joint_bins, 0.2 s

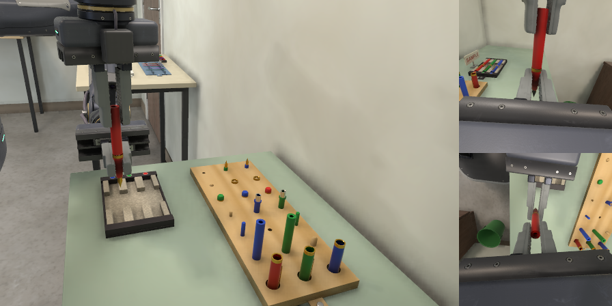R joints -8 13 2 117 -25 56 -77, 371 -197 212, -1 0 -100, 98 20 -1, 13. L joints 15 85 39 106 86 31 -5, 371 -198 137, 0 -100 0, -100 0 0, 10. Torso joints 542. Base. Camera 347 -657 374, 35 83 -43, 93 -36 6

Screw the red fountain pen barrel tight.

118 127 117 129 130 125 217 21 128 128 128 128 128 128 128 0 128 128 128 128
